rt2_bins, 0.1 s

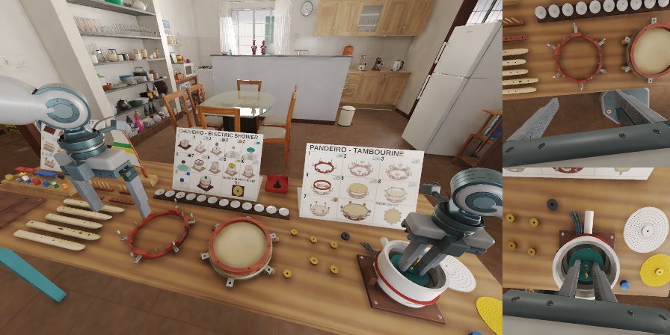R 453 -364 104, 0 0 -100, -14 -99 0, 27. L 418 397 237, 0 0 -100, 0 -100 0, 128. Base. Camera 141 13 582, 82 13 -55, 15 -99 0

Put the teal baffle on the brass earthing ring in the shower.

0 128 128 128 128 128 128 172 128 128 128 128 128 128 0 128 128 128
